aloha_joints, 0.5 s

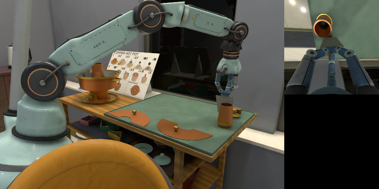R joints 19 44 49 12 73 -99, 630 -184 144, 11 10 -99, 21 97 12, 1, tips 0 -8 145, 6 2 146, -9 5 147. Torso joints 145. Base. Camera -163 -704 389, 55 79 -28, 82 -57 -1
[0.337, 0.765, 0.847, 0.207, 1.275, -1.734, 0.00, 0.000, -0.008, 0.145, 0.006, 0.002, 0.146, -0.009, 0.005, 0.147, 0.145, 0.000, 0.000, 0.000]

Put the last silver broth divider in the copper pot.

[0.183, 0.494, 1.242, 0.163, 1.146, -1.626, 0.00, 0.000, 0.000, 0.141, -0.006, -0.002, 0.139, 0.006, -0.004, 0.138, 0.145, 0.000, 0.000, 0.000]
